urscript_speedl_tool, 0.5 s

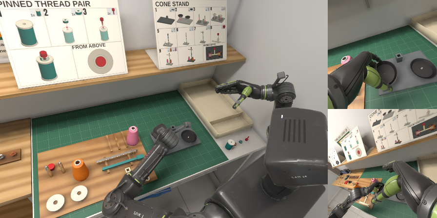R 329 499 610, -82 42 -38, -42 0 91, 96, tips 15 -12 123, 21 106 124, 4 106 125, -13 107 122, -28 104 102. L 122 794 600, 31 93 22, 54 2 -84, 59, tips 15 5 125, 15 -93 126, 6 -45 63, -10 -42 56, -22 -41 51. Base. Camera 1681, 10 70 71, 99 -14 0

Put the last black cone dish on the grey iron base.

speedl(in_tool([0.000, 0.000, 0.001, 0.00, 0.00, 0.00]), a=5) # right
rq_move(0) # right
set_thumb([0.000, 0.000, 0.000]) # right
set_index([0.000, 0.000, 0.000]) # right
set_middle([0.000, 0.000, 0.000]) # right
set_ring([0.000, 0.000, 0.000]) # right
set_little([0.000, 0.000, 0.000]) # right
speedl(in_tool([-0.007, 0.005, 0.053, 0.00, 0.00, 0.00]), a=5) # left
rq_move(140) # left
set_thumb([0.000, 0.000, 0.000]) # left
set_index([0.000, 0.000, 0.000]) # left
set_middle([0.000, 0.000, 0.000]) # left
set_ring([0.000, 0.000, 0.000]) # left
set_little([0.000, 0.000, 0.000]) # left
set_base([0.000, 0.000, 0.000])
